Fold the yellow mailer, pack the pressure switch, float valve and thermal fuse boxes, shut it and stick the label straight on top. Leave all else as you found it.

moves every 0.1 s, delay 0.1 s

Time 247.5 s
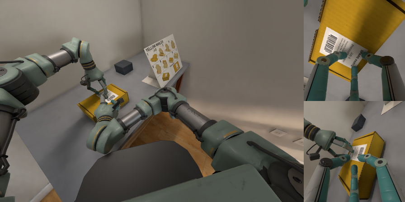C547 R442594338471525592520596480024t500480646i517510646m483510647e514581326 L423603370508600495409505460042t500529647i525485647m476486647e402543304

R480482454500501500500e462564433 L516505487
R484483463e467537448 L520506485499500500500
R491489478 L517506487
L511506492499500500500m501497501
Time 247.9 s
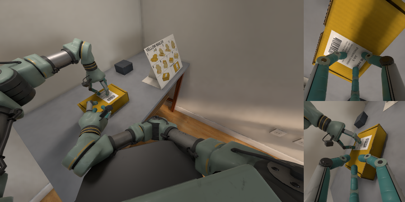C547 R436589324472526592520596479024t500480646i517510647m483510647e503606305 L427603367508600495409505460043t500528647i525485647m472488647e400543303

Lt500501500
Lm502496501
Lm503495501
hold
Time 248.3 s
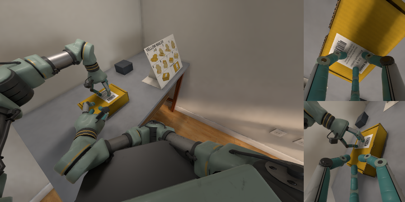C547 R435588323472525593520596480024t500480646i517510647m483510647e502607303 L429603366507600496409504459043t500529647i525485647m472488647e399543303

R501499499 Lm503494501
L504505496m503495501
L509505493m502495501
L515505489
